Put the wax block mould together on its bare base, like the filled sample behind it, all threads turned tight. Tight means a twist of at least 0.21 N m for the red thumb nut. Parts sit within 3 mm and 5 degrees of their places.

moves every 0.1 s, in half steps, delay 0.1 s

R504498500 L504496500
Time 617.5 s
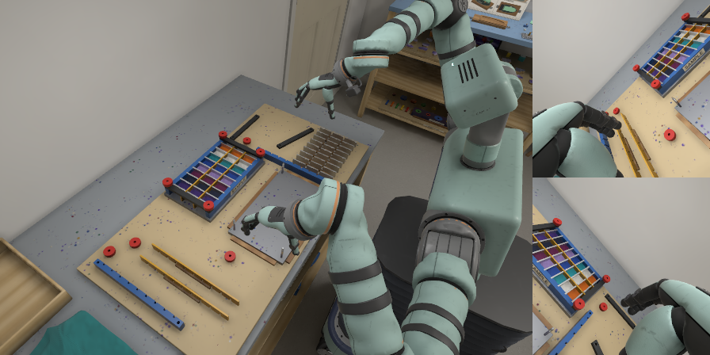C547 R538630432500600500412500548081t513490603i518589604m503590605e617577469 L509637337500600500587500451081t513510603i518411604m503410605e556634270

B501504499
B502515497
B505528495
B507541493
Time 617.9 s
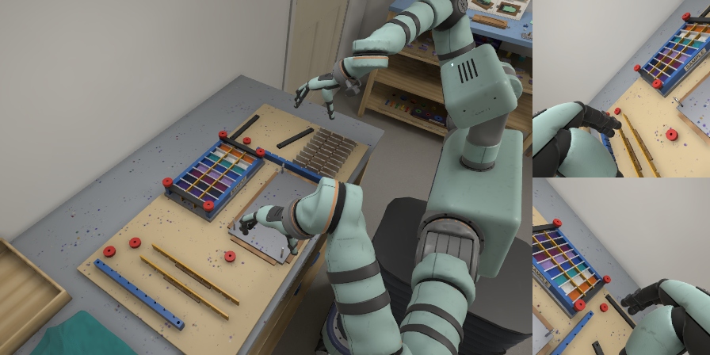C547 R536630430499600499413500549081t513490603i518589604m503590605e613577464 L506637335500600500587500451081t513510603i518411604m503410605e551634265

B509550491
B510556489
R500496498 B510558489
B510556490
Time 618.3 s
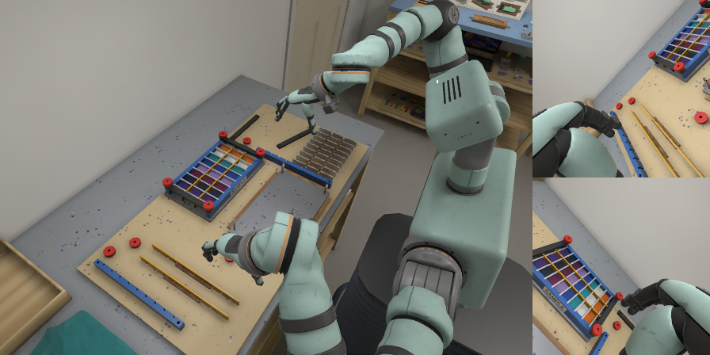C547 R520630412500600500414500552081t513490603i518589604m503590605e600577446 L488638318500600501585500448081t513510603i518411604m503410605e532634249

B509549491
B507540492
B505529494
B502514497
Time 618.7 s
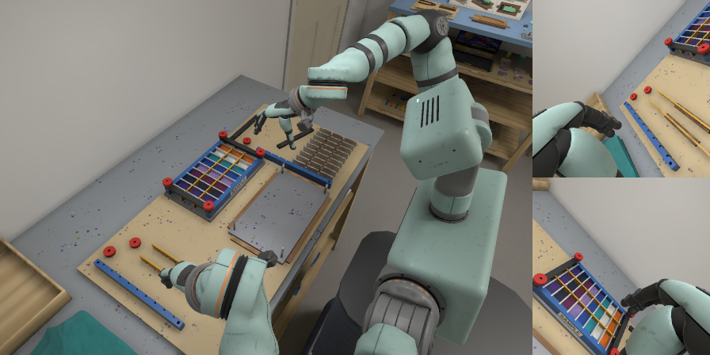C547 R509630401500600500416500554081t513490603i518589604m503590605e591577433 L474638308500600501584500446081t513510603i518411604m503410605e517633238

hold
hold
hold
hold
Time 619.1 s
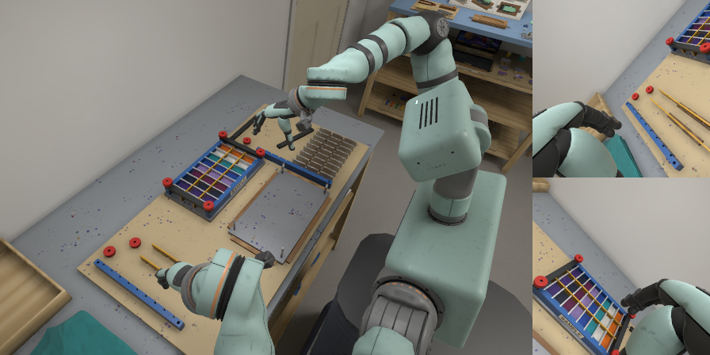C547 R510629402500600499416500554081t513490603i518589604m503590605e591577432 L476637309500600500584500446081t513510603i518411604m503410605e517634238

hold
hold
hold
hold
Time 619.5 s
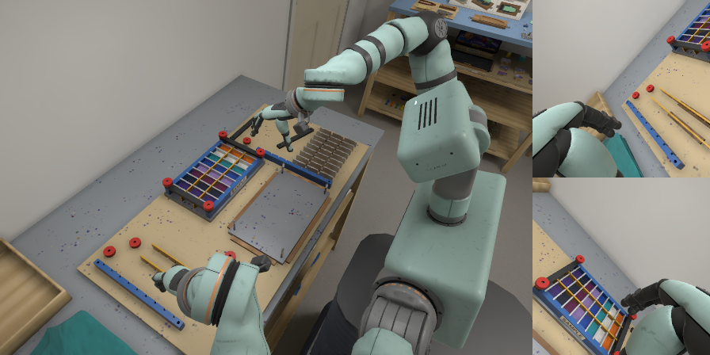C547 R509630400500600500416500554081t513490603i518589604m503590605e590577432 L474638308500600501584500446081t513510603i518411604m503410605e516634237

hold
hold
R502490498 L502490498
R506474496e498488502 L506474496e508472497
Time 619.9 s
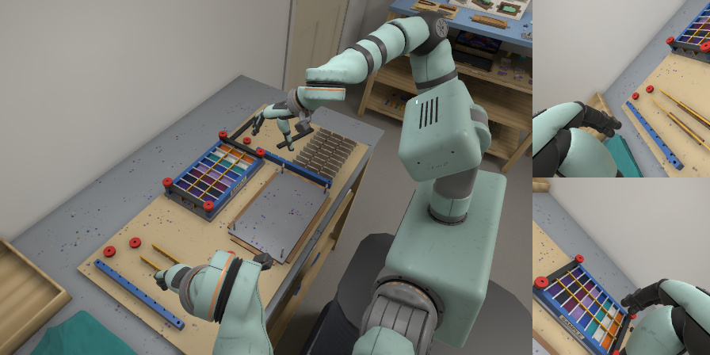C547 R509629401500600500416500554081t513490603i518589604m503590605e590576432 L475637308500600500584500446081t513510603i518411604m503410605e516634238

R508456499502500502500e500474504 L508456499502500502500e515448493
R510444501e502464500 L510444499e517436493
R508448501e500466498 L508448499e512438497
R502456500e498468496 L502456500e510442497
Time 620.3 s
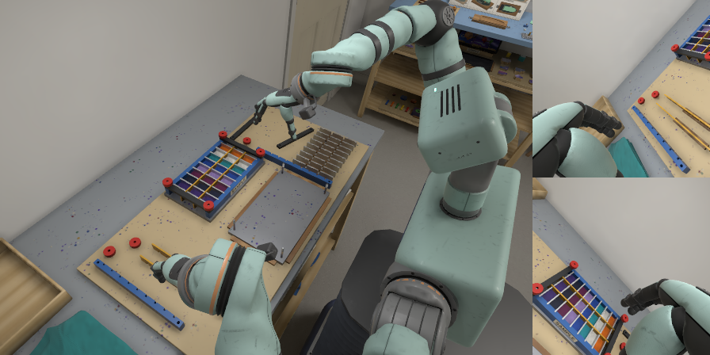C547 R511617400499600501416499554081t513490603i518589604m503590605e592569432 L476625307499600501584501446081t513510603i518411604m503410605e520621236

R498466502e496468496 L498464502e510444497
R496466504e496468498 L498464504e510442497
R498470504498500500500e496468498 L500466504500500500500e510444497
R502484504e494480502 L502480502498500500500e508460497
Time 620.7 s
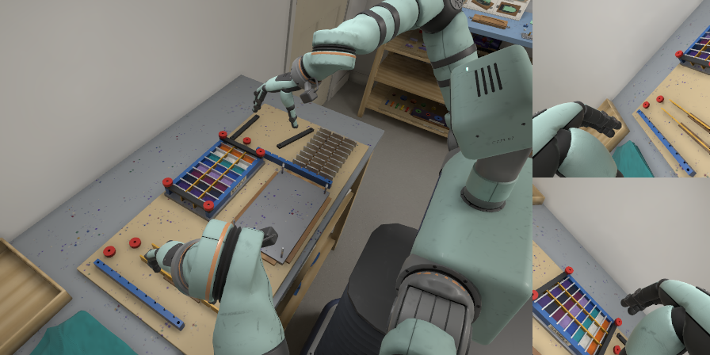C547 R510611400500600500416500554081t513490603i518589604m503590605e592561431 L475619308500600501584501446081t513510603i518411604m503410605e522609235

Re492498503
R500500502 L502500502500500500500
hold
R502496500500500500500
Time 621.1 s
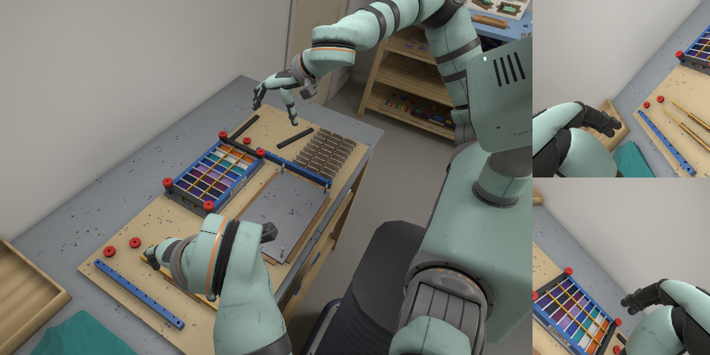C547 R509611401500600500416500554081t513490603i518589604m503590605e591561432 L475619308500600500584500446081t513510603i518411604m503410605e523607235

hold
hold
R506494500i501500500
Rm501500500
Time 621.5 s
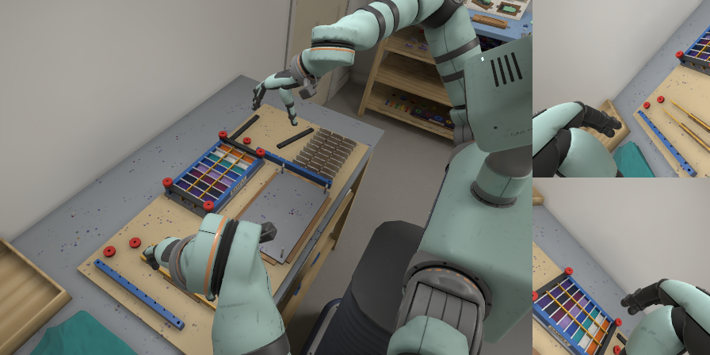C547 R510611401500600500416500554081t513490603i518589604m503590605e591561432 L475619308500600500584500446081t513510603i518411604m503410605e522607235

Ri502500500m502500500 L502496500
hold
hold
hold
hold
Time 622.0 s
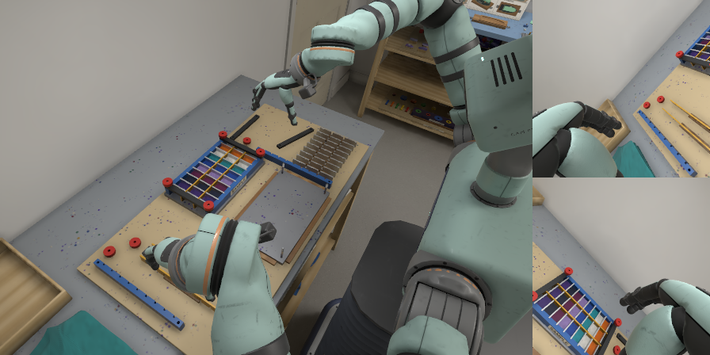C547 R509611401500600500416500554081t513490603i520589604m505590605e591561432 L475619308500600500584500446081t513510603i518411604m503410605e522607235

hold
hold
R502500494496500500500
R503504486488498499500e496506504
R504508476478498496500e496508506
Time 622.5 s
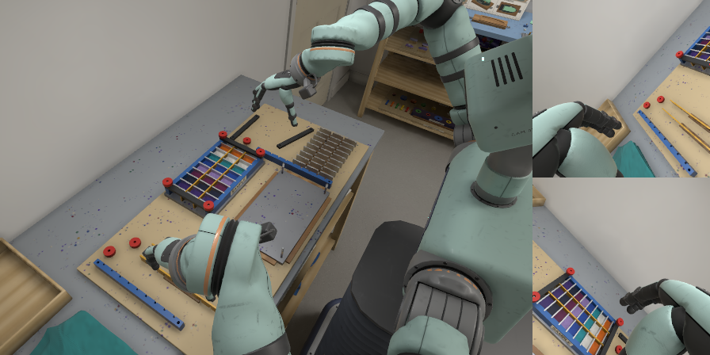C547 R509611399500600496416503554081t513490603i520589604m505590605e591561432 L475619308500600500584500446081t513510603i518411604m503410605e522607235

R504510466468500496500e493512510
R505510454460500495500e491514513
R504508444452500495500e491518515
R502502438442502494500e489522517
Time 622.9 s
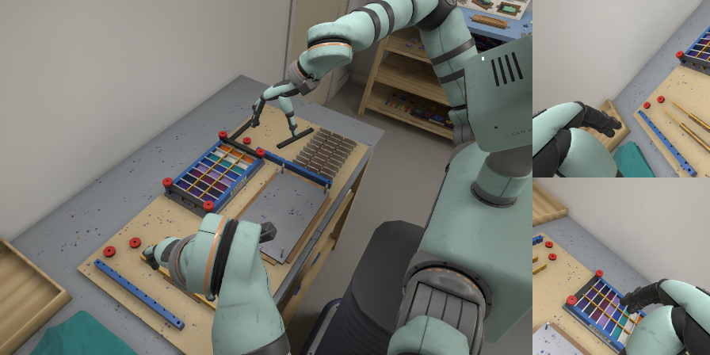C547 R510614386505592462416524549081t513490603i520589604m505590605e589564434 L475619308500600500584500446081t513510603i518411604m503410605e523607235

R503490432432506493500e490526521
R499474428422510490500e490530525
R495458429415516490500e488534525
R488440439409522487500e490536527
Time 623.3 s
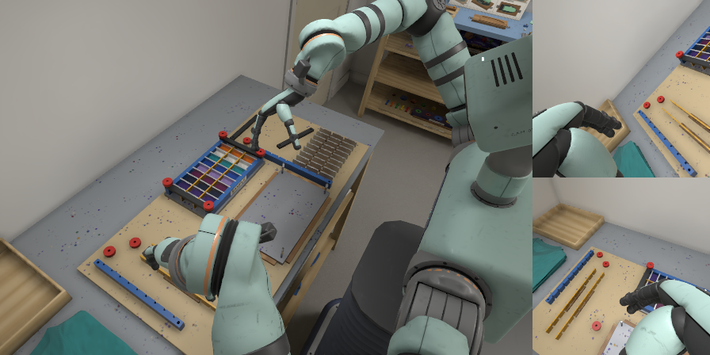C547 R508608371504562421422551536081t513490603i520589604m505590605e587570439 L475619308500600500584500446081t513510603i518411604m503410605e522607235

R479424452401528485500e490540529
R468408476395534481500e490542529
R456400505392540474500e490548531
R447404534390544468500e492550531
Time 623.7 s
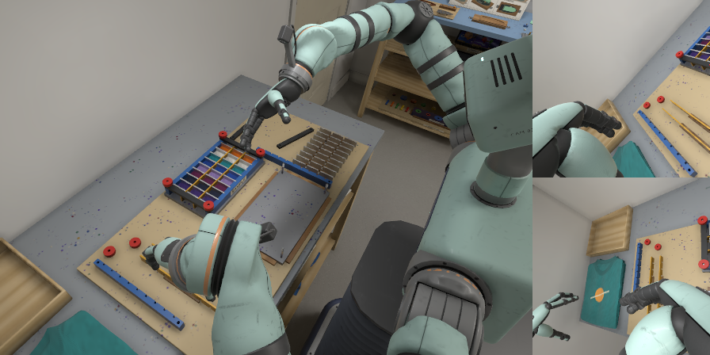C547 R498584365480480404439579497081t513490603i520589604m505590605e586578445 L475618308500600500584500446081t513510603i518411604m503410605e523607235

R444418558387546460500e490554529
R442440578387546452500e492558529
R443470596388546444500e494560528
R448504611390544436500
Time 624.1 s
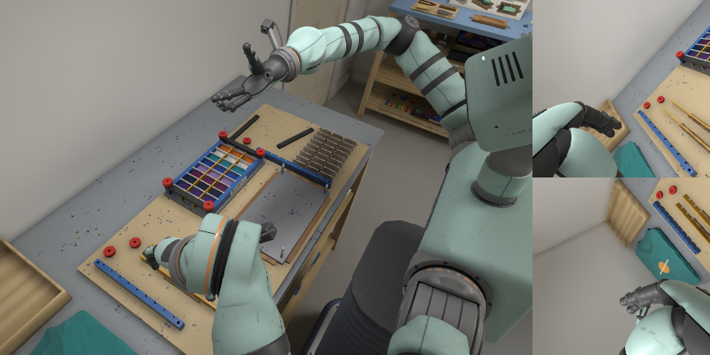C547 R485573382441436450458577452081t513490603i520589604m505590605e585589451 L475618308500600500584500446081t513510603i518411604m503410605e523607235

R454542615395542430500
R466572610399540425500e500564524
R483598593407536421500e502564522
R501618576414532418500e509558521
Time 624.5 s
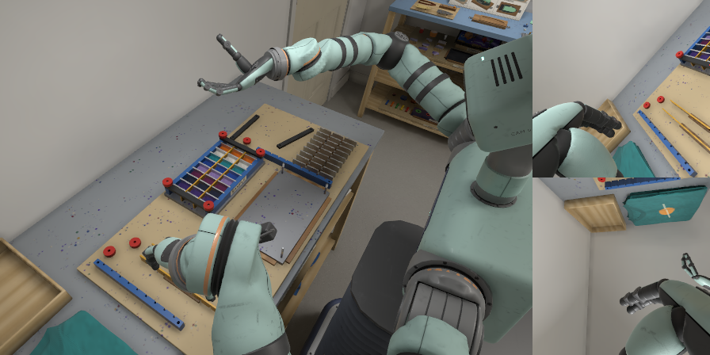C547 R476589408406469515472543414081t513490603i520589604m505590605e586602457 L475619308500600500584500446081t513510603i518411604m503410605e523607235

R520628564418530416500e511556519
R542640557424530412500e517560519
R564650561432530411500e527562522
R584646566442532412500e534560523
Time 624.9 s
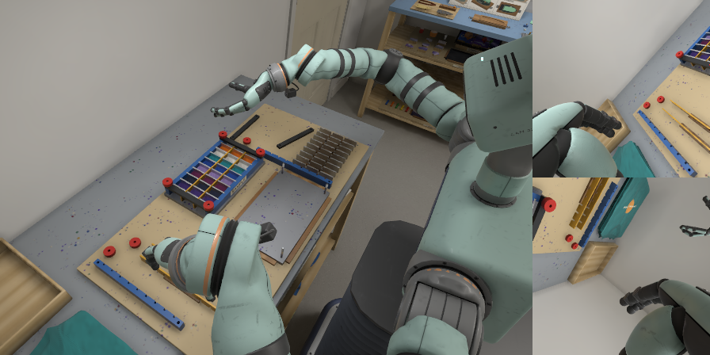C547 R485624422418546533466507406081t513490603i520589604m505590605e591615462 L475618308500600500584500446081t513510603i518411604m503410605e523607235

R598632561454530415500e539558521
R603612551463524423500e537552517
R601590539469520434500e535544513
R596570531474516442500e533538508
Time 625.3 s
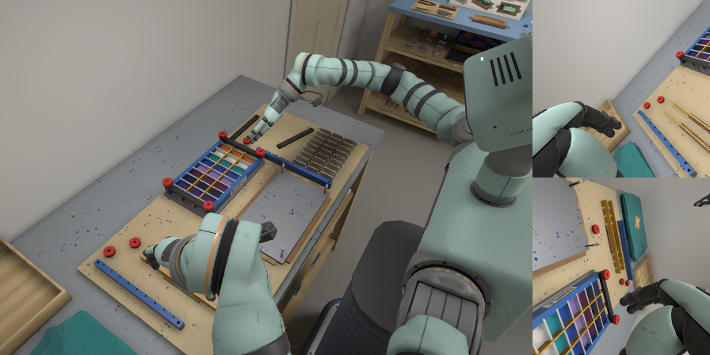C547 R508651433465591522451502413081t513490603i520589604m505590605e600627466 L475618308500600500584500446081t513510603i518411604m503410605e522607235

R586554524480510448500e528530506
R577540520483508457500e522524506
R563528517488506467500e520520503
R547520511492502475500e514514501
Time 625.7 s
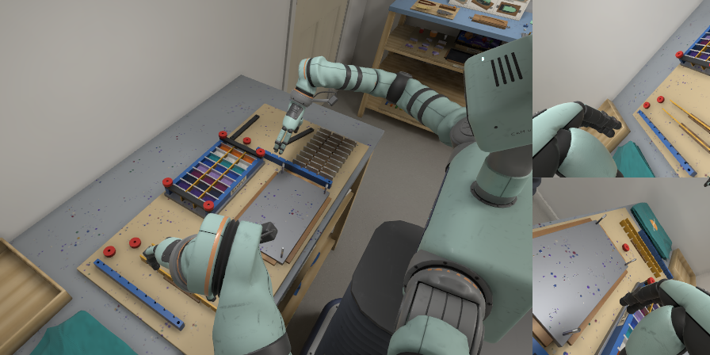C547 R526661437497599510447507416081t513490603i520589604m505590605e607633468 L475618308500600500584500446081t513510603i518411604m503410605e523607235

R532510506495502484500e506508500
R518504503497502492500
hold
hold
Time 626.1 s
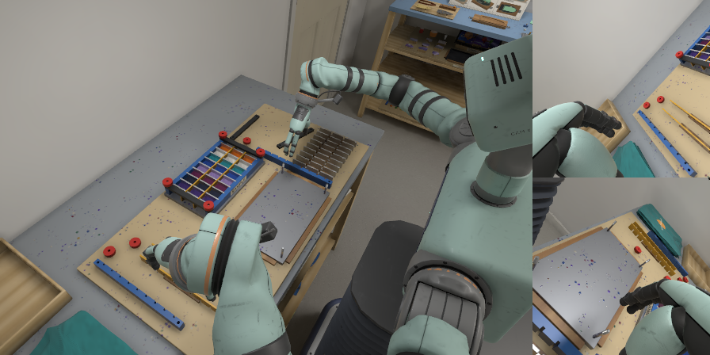C547 R531663437504600507447508416081t513490603i520589604m505590605e608635468 L475618308500600500584500446081t513510603i518411604m503410605e523607235

R502498500
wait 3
R504494500
hold
hold
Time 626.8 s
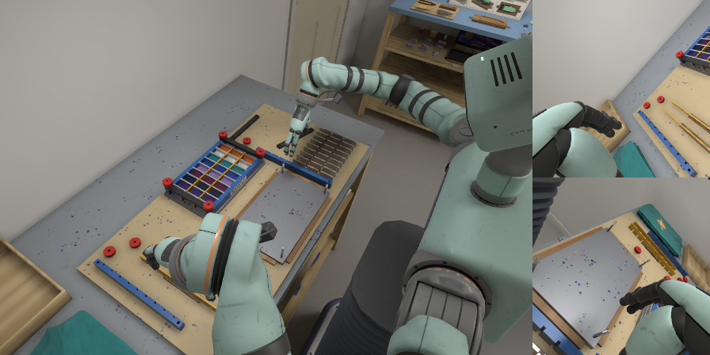C547 R531663437504600507447508416081t513490603i520589604m505590605e608634468 L475618308500600500584500446081t513510603i518411604m504410605e523607235

hold
hold
Li501500500
Lm501500500
Li502500500m502500500
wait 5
L502498498500498500500
L496500496502494496500
L489508491507488492500e496506502
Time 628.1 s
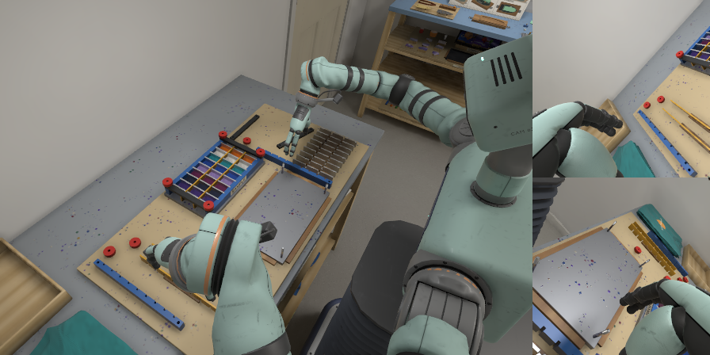C547 R531663437504600507447508416081t513490603i520589604m505590605e608634468 L474619308501600501585500447081t513510603i520411604m505410605e523607235

L479518486509478489500e492520499
L471528482511470483500e488524503
L463538481514464479500e483530507
L457548485516458475500e477536512
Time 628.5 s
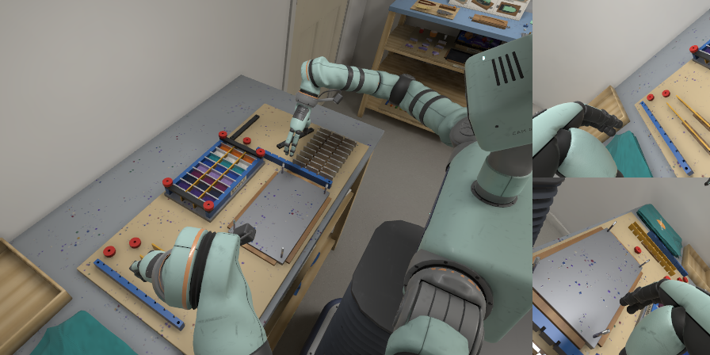C547 R531663437504600507447508416081t513490603i520589604m505590605e608634468 L469624305511599509593493463081t513510603i520411604m505410605e520613235

L455560491514454471500e471540518
Re498500498 L454572501512452469500e464544528
L455580513508450467500e455544539
L458586527502450466500e450542549
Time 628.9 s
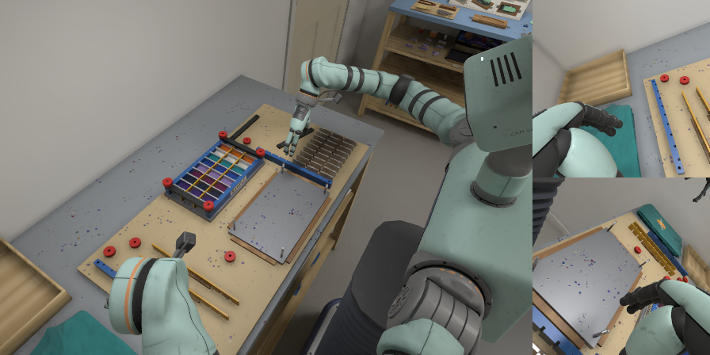C547 R531663437504600507447508416081t513490603i520589604m505590605e608634468 L458639305529592526596472495081t513510603i520411604m505410605e512622241

L463588539496452470500e446536560
L466584550488454475500
L472574558481454481500
L476564560475456488500e448504583
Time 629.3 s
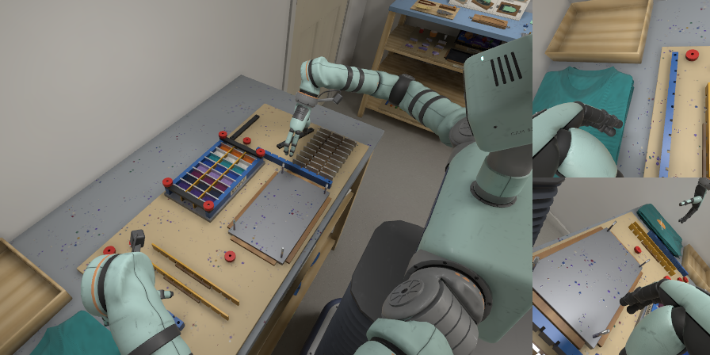C547 R531663437504600507447509416081t513490603i520589604m505590605e609634468 L449660316538586533580451535081t513510603i520411604m505410605e501628256

L476550558470460498500e452492587
L476532550468464506500e460484585
L475516542467468514500e466476582
L474500534468472522500e473470576
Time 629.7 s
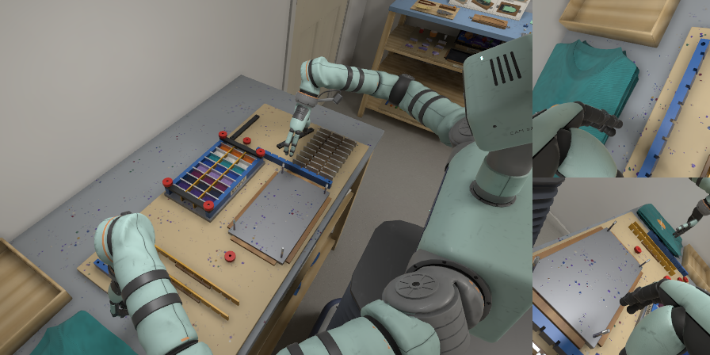C547 R531663437504600507447509416081t513490603i520589604m505590605e609634468 L444669327531592523567462563081t513510603i520411604m505410605e492624274

L474486526470474524500e481470569
L475476516474478526500e488468559
L479474511478482525500e492472550
L483474507484486521500e495478540
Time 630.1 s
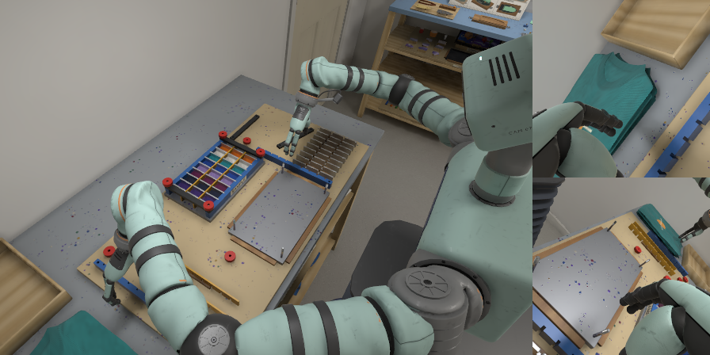C547 R531663438504600507447508416081t513490603i520589604m505590605e609634468 L437667331510599507558488581081t513510603i520411604m505410605e489617286

L488478505489490515500e498484530
L494486502493496510500
hold
hold
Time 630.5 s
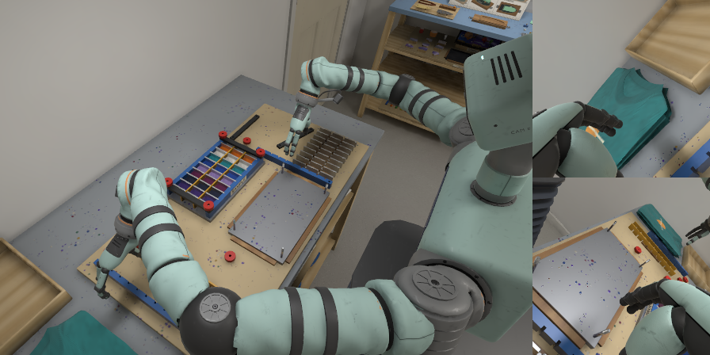C547 R531663438504600507447508416081t513490603i520589604m505590605e609634468 L434663332500600500553500584081t513510603i520411604m505410605e489614290

hold
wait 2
L504494498
hold
L504496498
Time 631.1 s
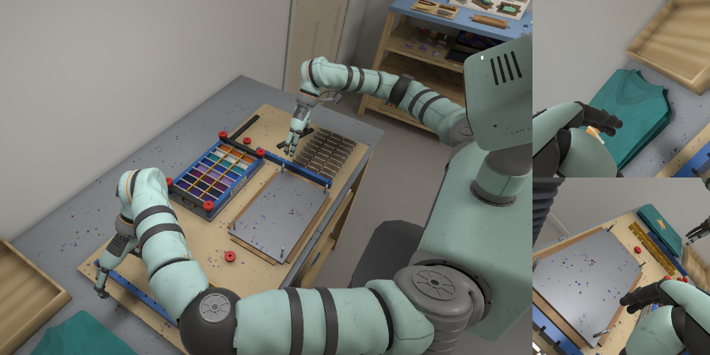C547 R531663438504600507447508416081t513490603i520589604m505590605e609634468 L434663332500600500554500584081t513510603i520411604m505410605e489614289

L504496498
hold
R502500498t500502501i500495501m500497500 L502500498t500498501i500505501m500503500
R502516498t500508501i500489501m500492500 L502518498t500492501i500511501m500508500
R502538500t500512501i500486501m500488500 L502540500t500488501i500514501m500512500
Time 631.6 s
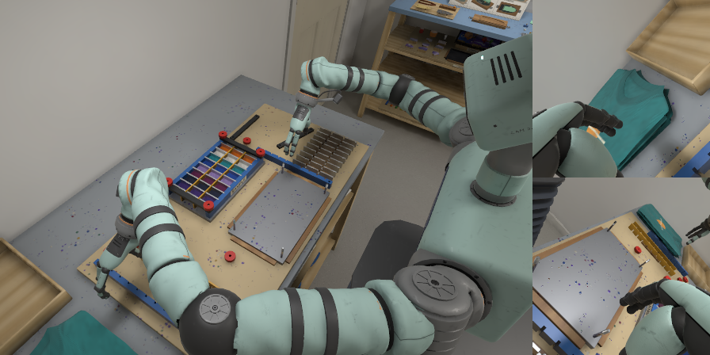C547 R531664437504600507447508416081t513490604i520585605m505588605e609635468 L434664332500600500554500584081t513510604i520415605m505412605e489615289

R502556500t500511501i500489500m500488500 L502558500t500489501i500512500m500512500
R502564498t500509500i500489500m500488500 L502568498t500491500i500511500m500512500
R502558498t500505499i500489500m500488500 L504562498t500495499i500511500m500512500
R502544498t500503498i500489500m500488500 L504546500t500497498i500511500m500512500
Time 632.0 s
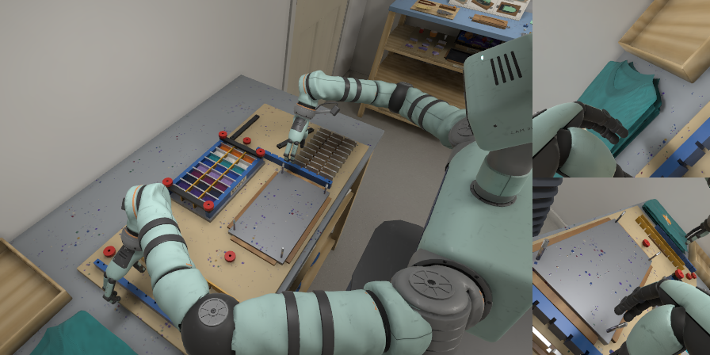C547 R531677438504600507447508416054t513504606i520570606m505573605e610643466 L434678332500600500554500584054t513496606i520431606m505428605e489623290

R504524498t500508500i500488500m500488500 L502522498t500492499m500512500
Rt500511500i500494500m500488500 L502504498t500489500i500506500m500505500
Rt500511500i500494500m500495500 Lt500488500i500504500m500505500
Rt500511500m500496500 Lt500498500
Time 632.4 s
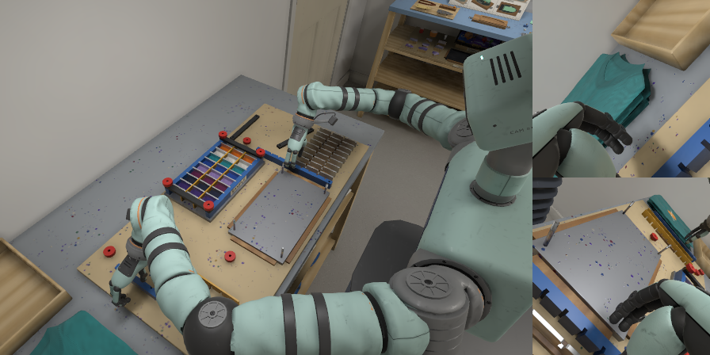C547 R531682437504600507447508416032t513513605i520558606m505558606e611645466 L434683332500600500554500584035t513487605i520441606m505439605e489624290

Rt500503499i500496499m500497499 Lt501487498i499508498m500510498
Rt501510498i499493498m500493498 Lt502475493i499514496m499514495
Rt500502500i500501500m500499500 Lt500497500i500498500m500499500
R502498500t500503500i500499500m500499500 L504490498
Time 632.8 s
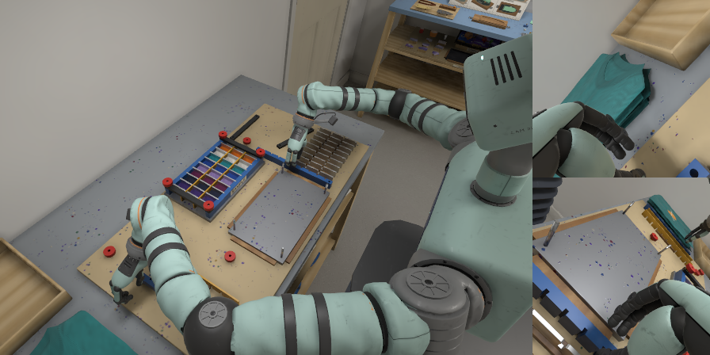C547 R531682437504600507447508416017t513522604i519552604m505553604e611645466 L434683332500600500554500584006t514469602i519451603m505451602e489624290

R502500500500500498500t500510498i500497499m500497499e495498492 L504482498i501492502e504490506
Rt499501500i500502500m500502500e495492486 L502474498e505480508
R502498498m500503501e497488484 L502468498e507474511
Re499486482 L504466498e509472513
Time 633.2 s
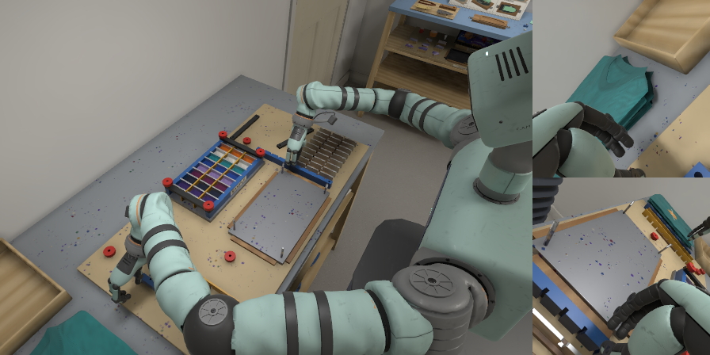C547 R531682438505600507447509416016t513526604i520554605m505554605e611643464 L434678332500600500554500584024t513479604i520443605m505443605e490620291

Re499484480 L504462500e509470513
Re499482480 L502460500e511468513
Re499482480 L502462498e509470513
R502496498e499482482 L502464500e509472511
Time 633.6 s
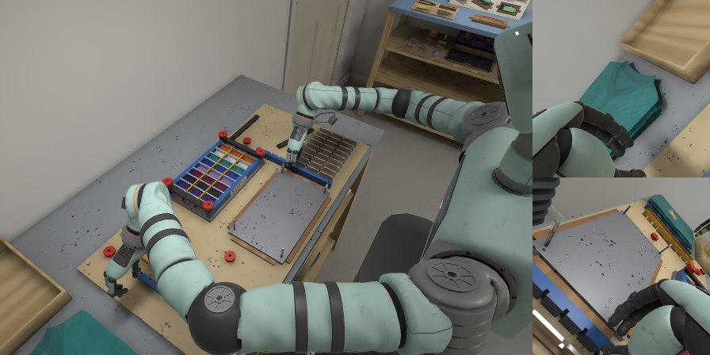C547 R531682438505600507447509416019t512524604i520555605m505555605e611639460 L434670332500600500554500584024t513479604i520443605m505443605e492612292

Re499484484 L502470500e509478511
Re497486486 L502476500e507484511
R502496498e497490490 L502482500e505490508
R502496500e498494494 L502488498e504500506
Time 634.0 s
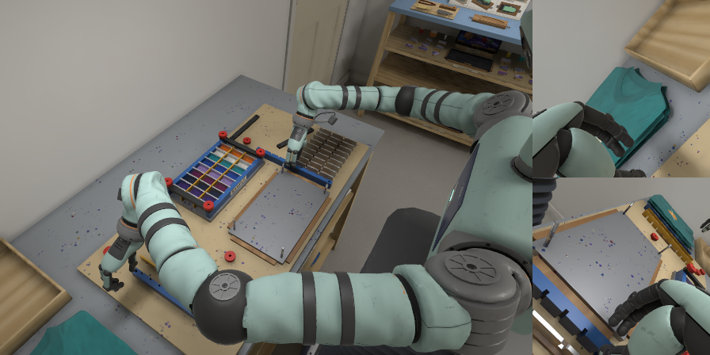C547 R531682437505600507447509416019t512524604i520555605m505555605e612636457 L434665332500600500554500584024t513479604i520443605m505443605e494608294

L502494498
hold
hold
hold
